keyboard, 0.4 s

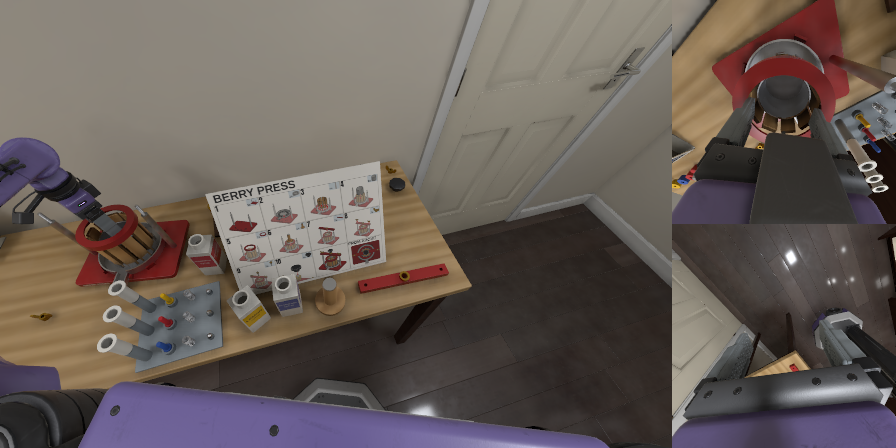R 706 368 260, 0 100 0, -15 0 -99, 94. L -603 567 409, 1 100 0, 86 -1 -50, 79. Base. Head 6 54. Camera 722, 0 81 58, 100 0 0

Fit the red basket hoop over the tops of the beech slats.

L> f10 z2
